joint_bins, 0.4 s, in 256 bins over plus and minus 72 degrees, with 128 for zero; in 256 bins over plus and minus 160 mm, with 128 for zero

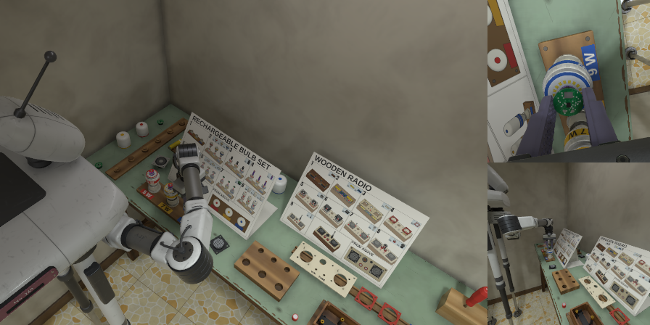R joints 90 107 -77 139 -69 86 140, 527 -87 130, 0 0 -100, -100 0 0, 28. Torso joints 628. Base. Camera -18 -660 1199, 56 37 -74, 62 -78 7

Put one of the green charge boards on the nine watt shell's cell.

128 128 128 128 128 128 128 92 128 128 128 128
